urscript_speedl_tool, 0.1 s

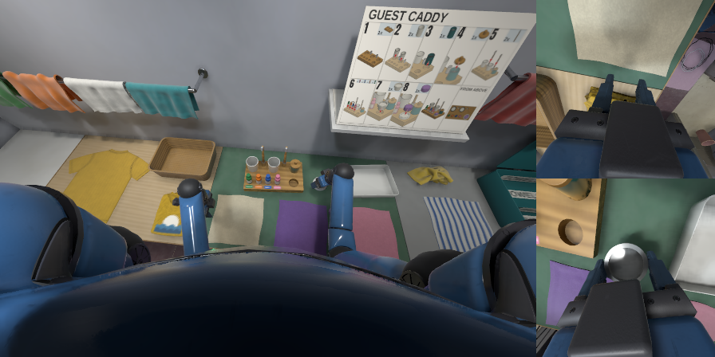R 263 807 405, -11 95 28, 93 0 36, 71. L -263 774 252, 0 100 0, -7 0 -100, 41. Base. Camera 901, 0 88 47, 100 0 0

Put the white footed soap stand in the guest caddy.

speedl(in_tool([0.075, -0.110, 0.018, 0.00, 0.00, 0.00]), a=5) # right
rq_move(80) # right
speedl(in_tool([0.000, 0.000, 0.000, 0.00, 0.00, 0.00]), a=5) # left
rq_move(145) # left
set_base([0.000, 0.000, 0.00])
